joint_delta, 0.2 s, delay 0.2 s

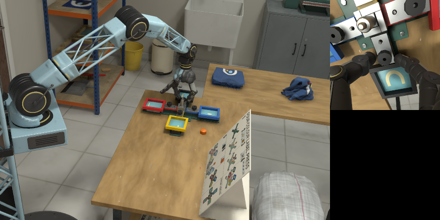R joints -8 58 17 68 -20 56 -96, 872 238 72, 2 -4 -100, -57 82 -5, 33, tips 0 -29 176, 30 122 160, 0 27 178, -30 125 157. Torso joints 544. Base. Camera -27 -1409 1117, 37 77 -52, 92 -39 7

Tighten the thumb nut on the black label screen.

R524503541508461496338477t500506499i500502498m500494499r500501500 B500500500
